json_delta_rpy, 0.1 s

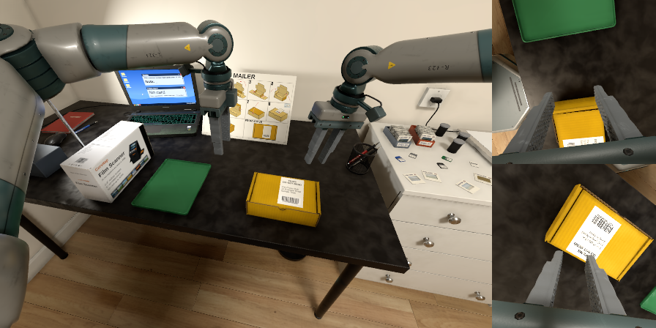R 642 -82 182, 0 17 -99, -41 90 15, 34. L 615 189 215, 0 0 -100, 100 -1 0, 60. Base. Head 12 40. Camera 140 17 559, 75 16 -65, 21 -98 0

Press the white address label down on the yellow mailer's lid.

{"right": {"position": {"x": 1.0, "y": 0.1, "z": 0.0}}}
